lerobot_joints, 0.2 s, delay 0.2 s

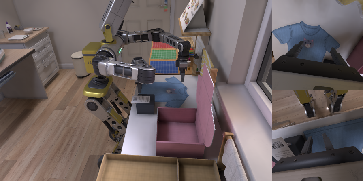R joints 92 26 -105 138 -99 79 -70, 239 -67 64, 0 0 -100, -3 100 0, 35. L joints 96 -1 -93 56 97 -91 59, 519 -32 155, 0 0 -100, 3 -100 0, 92. Torso joints 332. Base. Camera 442 -1194 810, -17 82 -55, 99 16 -6
{"right_j1.pos": 92.4, "right_j2.pos": 26.3, "right_j3.pos": -105.4, "right_j4.pos": 137.5, "right_j5.pos": -99.4, "right_j6.pos": 78.7, "right_j7.pos": -70.0, "right_grip.pos": 32, "left_j1.pos": 96.2, "left_j2.pos": -0.7, "left_j3.pos": -93.0, "left_j4.pos": 56.4, "left_j5.pos": 96.9, "left_j6.pos": -91.0, "left_j7.pos": 58.7, "left_grip.pos": 84, "t1.pos": 331.8, "forward.pos": 0.0, "left.pos": 0.0, "turn_left.pos": 0.0}

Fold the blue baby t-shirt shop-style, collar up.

{"right_j1.pos": 91.6, "right_j2.pos": 25.8, "right_j3.pos": -106.3, "right_j4.pos": 136.8, "right_j5.pos": -100.4, "right_j6.pos": 78.6, "right_j7.pos": -70.0, "right_grip.pos": 32, "left_j1.pos": 91.7, "left_j2.pos": -4.1, "left_j3.pos": -94.3, "left_j4.pos": 51.3, "left_j5.pos": 94.0, "left_j6.pos": -87.5, "left_j7.pos": 57.0, "left_grip.pos": 55, "t1.pos": 331.8, "forward.pos": 0.0, "left.pos": 0.0, "turn_left.pos": 0.0}
